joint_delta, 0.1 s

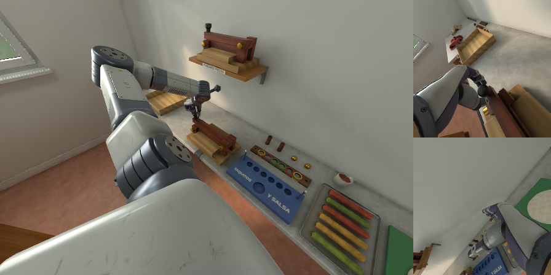R joints 19 30 5 130 -119 68 -89, 521 -162 368, 26 96 -10, 92 -27 -27, 96, tips 15 -12 123, 21 106 124, 4 106 125, -13 107 122, -28 104 102. L joints 36 105 -62 103 57 -72 115, 330 688 149, 4 2 -100, 14 -99 -2, 29, tips 15 -25 125, 24 -69 125, 6 -70 125, -10 -40 66, -21 -39 59. Torso joints 781. Base. Head 63 46. Camera 86 72 634, 31 62 -72, 89 -45 0

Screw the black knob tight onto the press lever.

R500500500501500500500500 L495533475521483591442481t503472490i498512497m499512495r500500498l500500497 B500500500 E499500
